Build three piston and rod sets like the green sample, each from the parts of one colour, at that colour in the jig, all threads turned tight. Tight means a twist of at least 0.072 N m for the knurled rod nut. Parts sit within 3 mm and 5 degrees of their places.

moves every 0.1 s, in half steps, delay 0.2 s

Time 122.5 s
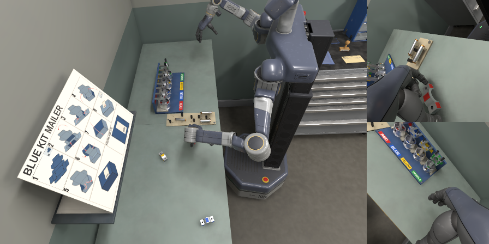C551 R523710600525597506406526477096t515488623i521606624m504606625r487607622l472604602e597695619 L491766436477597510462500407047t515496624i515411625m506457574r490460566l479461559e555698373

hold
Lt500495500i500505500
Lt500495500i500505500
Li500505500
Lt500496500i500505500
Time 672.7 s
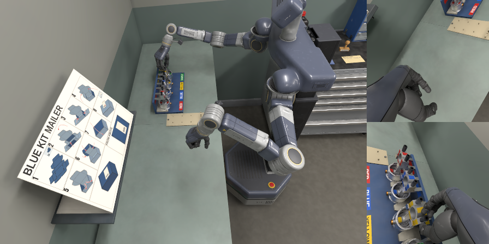C551 R449731557500600500430500429017t515530624i524562626m507563626r490540566l479539559e538703579 L500710387523597489586474457012t515473624i515435625m507457574r490460566l478461560e573687351

Rt500504500i500498499m500499499
Rt500505500
Rt501506498i498494498m499495498r500500499
Rt501512495i498489497m499490497r500500497l500500497
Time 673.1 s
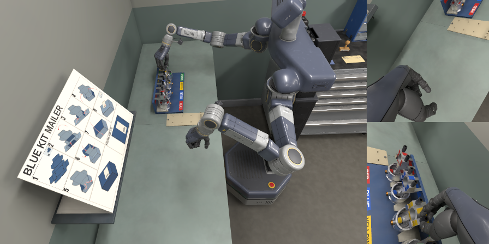C551 R449731557500600500430500429007t515535625i525556626m507558626r490540566l479539559e538703579 L500710387523597489586474457012t515473624i515435625m507457574r490460566l478461560e573687351

Rt501512495m499490496
R501498502500504500500t501513495i498490496r500500497l501500497
R503500500500538500500t501515495r500500497l501501498
R506500500500576500500m500493497l501501498e527550500
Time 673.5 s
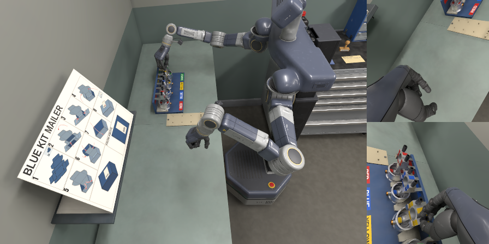C551 R449731557500600500430500429003t515536624i525554626m506556625r490540563l479540557e538703579 L500710387523597489586474457012t515473624i515435625m507457574r490460566l478461560e573687351

R506498500500598500500t502516494i497492497m500492497r500500497l500500498e517568477
R504498502500606500500t504518493i497491497m500489495l500500498
R503500500500608500500r500501497l500500498
R503500500502610499500t507517494m499486493r500501497l500501498
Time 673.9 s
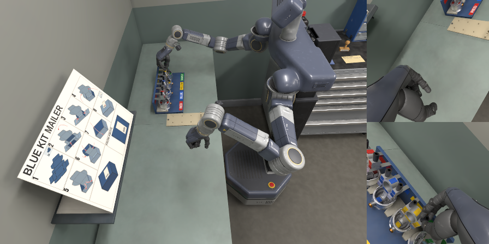C551 R450731556500600500402500479002t512538623i524552625m506558626r490540560l479540554e542713578 L501710387523597489586474457012t515473624i515435625m507457574r490460566l478461560e573687351

R501498502502612499500t509517494m499485493l500501498
R501498502501612502500e447474451
R503498503501582502500t511516494i498497499m499483492r500501499l500501499
R503496503500538500500m498485492
